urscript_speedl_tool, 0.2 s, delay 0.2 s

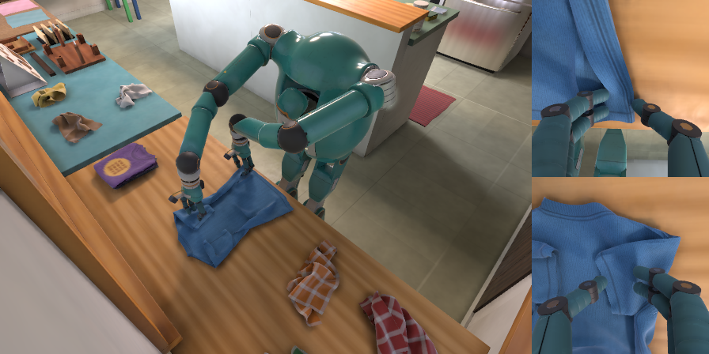R -258 935 666, -5 99 -11, -70 4 71, 32, tips 0 -25 146, 12 24 147, -12 24 147. L -103 964 917, -1 100 -1, -69 0 72, 28, tips 0 23 145, 12 -22 146, -12 -22 146. Base. Camera 1761, 0 74 67, 100 0 0

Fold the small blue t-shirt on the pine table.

speedl(in_tool([0.000, 0.000, 0.000, 0.00, 0.00, 0.00]), a=5) # right
rq_move(192) # right
set_thumb([0.000, 0.000, 0.000]) # right
set_index([0.000, 0.000, 0.000]) # right
set_middle([0.000, 0.000, 0.000]) # right
speedl(in_tool([-0.002, -0.005, 0.003, 0.00, 0.00, 0.00]), a=5) # left
rq_move(255) # left
set_thumb([0.000, -0.070, -0.027]) # left
set_index([0.000, 0.054, -0.017]) # left
set_middle([0.000, 0.055, -0.017]) # left
set_base([0.000, 0.000, 0.00])
